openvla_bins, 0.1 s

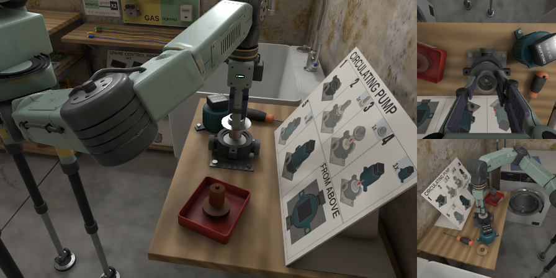R 69 -57 740, -2 81 59, 14 -58 80, 40. Base. Camera 511, 2 -80 -60

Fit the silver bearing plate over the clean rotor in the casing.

128 133 132 128 128 128 61 128 128 128
